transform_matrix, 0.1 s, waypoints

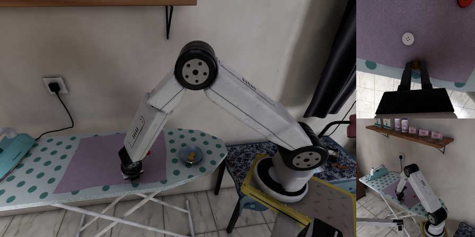R 546 195 876, 29 -14 -95, -44 -90 0, 17. Camera 163 411 1461, 49 -64 -60, -80 -61 0
matrix: 0.851 -0.439 0.288 0.546 -0.416 -0.898 -0.140 0.195 0.320 -0.001 -0.947 0.876; gripper: 0.017

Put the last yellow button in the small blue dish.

matrix: 0.852 -0.441 0.283 0.546 -0.418 -0.897 -0.141 0.195 0.316 0.002 -0.949 0.877; gripper: 0.015
